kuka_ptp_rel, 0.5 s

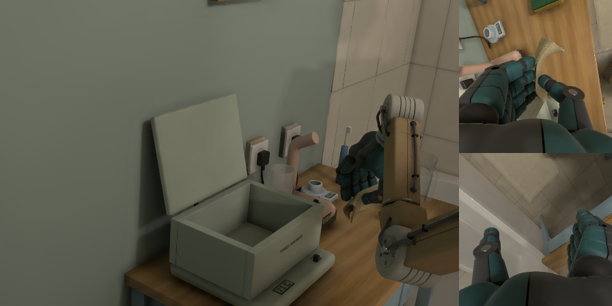R joints 57 16 62 18 -116 -80, 662 -242 891, -1 0 -100, 0 100 0, 156, tips 0 -96 181, 43 93 184, 14 93 184, -14 93 184, -43 93 184. L joints 42 15 95 13 -106 38, 674 234 928, 45 0 -89, -81 -42 -41, 4, tips 0 19 181, 43 -11 185, 14 -11 185, -14 -11 185, -43 -11 185. Torso joints 464. Camera -551 811 1500, 92 -18 -36, -16 -98 7

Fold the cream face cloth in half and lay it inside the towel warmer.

R: PTP_REL {A1 0.06, A2 0.00, A3 -0.17, A4 -0.01, A5 0.08, A6 -0.04}
L: PTP_REL {A1 -1.24, A2 11.64, A3 11.78, A4 5.22, A5 -3.14, A6 9.57}
L: GRIP(0.0)
